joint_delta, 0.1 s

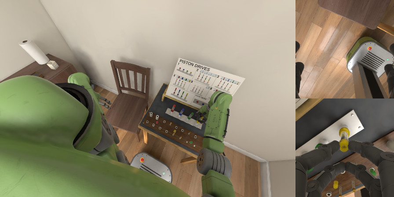R joints -5 -1 50 54 133 130 -99, 533 -156 120, 0 0 -100, -53 -85 0, 9, tips 19 -13 146, 18 12 145, -18 5 145, -18 -5 145. L joints 60 -33 81 64 58 -145 118, 259 504 185, 0 0 -100, 51 -86 0, 126, tips 18 74 147, 18 -74 147, -18 -74 147, -18 74 147. Torso joints 769. Base. Camera 94 34 835, 49 26 -84, 47 -88 0

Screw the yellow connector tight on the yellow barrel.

R493538444526490515797491t500517492i500476488m500477487r500523487 B500500500
